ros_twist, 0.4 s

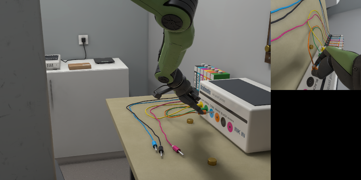R 172 -685 87, -47 -56 -68, 86 -45 -23, 4, tips 15 33 124, 16 60 125, 7 44 65, -10 42 58. Base. Camera -643 -54 461, 87 -40 -28, -42 -91 -1

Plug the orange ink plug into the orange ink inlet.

twist: {linear: {x: 0.001, y: -0.014, z: -0.003}, angular: {x: 0.14, y: 0.11, z: 0.62}}
gripper: {position: 0.000}
thumb: {thumb_x: 0.000, thumb_y: 0.000, thumb_z: 0.000}
index: {index_x: 0.000, index_y: 0.000, index_z: 0.000}
middle: {middle_x: 0.000, middle_y: 0.000, middle_z: 0.000}
ring: {ring_x: 0.000, ring_y: 0.000, ring_z: 0.000}
cmd_vel: {linear: {x: 0.000, y: 0.000}, angular: {z: 0.000}}
